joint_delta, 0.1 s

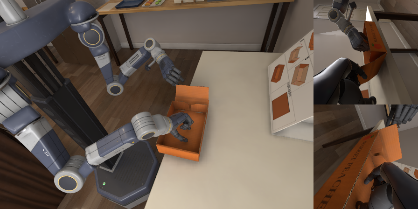R joints 19 35 -52 87 46 -64 -67, 534 18 16, 52 3 -85, -4 100 1, 27, tips 15 17 124, 15 75 126, 6 44 74, -10 40 66, -21 39 60. L joints 42 3 -7 116 62 -87 -112, 451 245 79, 77 2 -64, -18 97 -18, 28, tips 15 -17 124, 15 -77 126, 6 -44 74, -10 -40 66, -21 -39 60. Torso joints 584. Base. Camera 661 -337 600, -38 59 -72, 91 36 -19

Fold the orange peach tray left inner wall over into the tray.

R496498497482499503498508t509495501i501508501m500500500r500500500l500500500 L482551487476523470564499t500500500i500501500m500500500r500500500l500500500 T499 B500500500
